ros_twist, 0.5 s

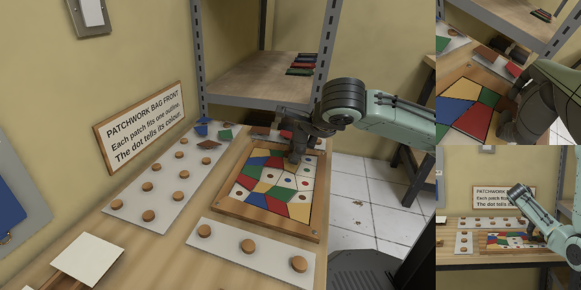R 408 -142 2, 19 -10 -98, -31 -95 3, 15, tips 22 32 129, 23 78 131, 8 54 75, -14 52 67. Base. Camera 606 403 384, 2 -85 -53, -100 1 -4

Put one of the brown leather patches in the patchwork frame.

twist: {linear: {x: 0.000, y: 0.000, z: 0.000}, angular: {x: 0.00, y: 0.00, z: 0.00}}
gripper: {position: 0.017}
thumb: {thumb_x: 0.001, thumb_y: -0.019, thumb_z: 0.007}
index: {index_x: -0.003, index_y: 0.022, index_z: 0.008}
middle: {middle_x: 0.000, middle_y: 0.000, middle_z: 0.000}
ring: {ring_x: 0.000, ring_y: 0.000, ring_z: 0.000}
cmd_vel: {linear: {x: 0.000, y: 0.000}, angular: {z: 0.000}}
